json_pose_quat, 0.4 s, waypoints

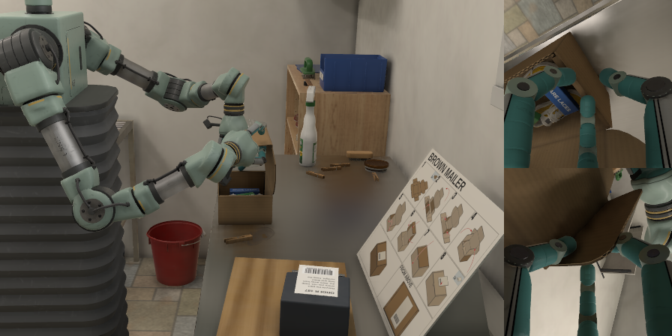R 567 -73 1101, 47 88 -2, -54 31 78, 30, tips 0 -23 146, 21 10 147, -20 11 147. L 514 118 975, 0 -8 -100, 0 100 -8, 30, tips 0 23 147, 20 -12 147, -20 -12 147. Base. Camera 455 -1550 1487, 6 95 -30, 100 -6 2
{"right": {"position": [0.567, -0.073, 1.101], "rotation": [0.386, -0.065, 0.710, 0.585], "gripper": 0.030, "thumb": [0.000, -0.023, 0.146], "index": [0.021, 0.010, 0.147], "middle": [-0.020, 0.011, 0.147]}, "left": {"position": [0.514, 0.118, 0.975], "rotation": [0.001, 0.000, 0.999, -0.038], "gripper": 0.030, "thumb": [0.000, 0.023, 0.147], "index": [0.020, -0.012, 0.147], "middle": [-0.020, -0.012, 0.147]}, "base": [0.000, 0.000, 0.000]}

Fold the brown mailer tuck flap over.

{"right": {"position": [0.569, -0.072, 1.082], "rotation": [0.517, -0.174, 0.624, 0.560], "gripper": 0.028, "thumb": [0.000, -0.021, 0.146], "index": [0.020, 0.005, 0.146]}, "left": {"position": [0.514, 0.118, 0.970], "rotation": [0.001, -0.002, 0.999, -0.032], "gripper": 0.031, "index": [0.020, -0.013, 0.148], "middle": [-0.020, -0.014, 0.147]}}
